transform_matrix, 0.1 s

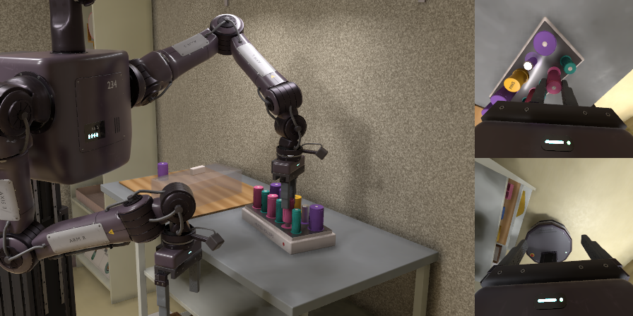R 377 -92 39, 0 0 -100, 0 -100 0, 110. L 445 365 114, -1 0 -100, -5 -100 0, 29. Base. Camera 917 -984 605, -40 88 -25, 91 42 0
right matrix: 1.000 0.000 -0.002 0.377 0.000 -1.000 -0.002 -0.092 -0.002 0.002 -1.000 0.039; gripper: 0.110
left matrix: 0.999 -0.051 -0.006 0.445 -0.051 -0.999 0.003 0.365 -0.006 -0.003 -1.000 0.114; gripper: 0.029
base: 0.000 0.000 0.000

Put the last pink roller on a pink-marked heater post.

right matrix: 1.000 0.000 -0.003 0.377 0.000 -1.000 -0.002 -0.093 -0.003 0.002 -1.000 0.039
left matrix: 0.999 -0.052 -0.004 0.445 -0.052 -0.999 0.003 0.364 -0.004 -0.003 -1.000 0.101; gripper: 0.020
